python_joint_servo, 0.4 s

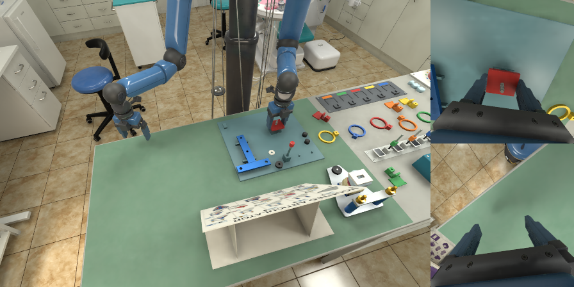R joints 24 15 88 0 -103 -24, 492 -397 86, 0 0 -100, 0 100 0, 94. L joints -4 -18 118 0 -100 28, 324 199 54, 0 0 -100, -41 91 0, 61. Torso joints 789. Base. Camera 1016 54 761, -61 -13 -79, -15 99 -4
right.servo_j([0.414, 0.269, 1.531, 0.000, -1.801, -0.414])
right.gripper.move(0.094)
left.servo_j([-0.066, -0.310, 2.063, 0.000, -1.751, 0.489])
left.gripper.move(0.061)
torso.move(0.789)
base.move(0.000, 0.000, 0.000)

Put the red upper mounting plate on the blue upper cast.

left.servo_j([-0.058, -0.304, 2.065, 0.000, -1.761, 0.481])
left.gripper.move(0.055)
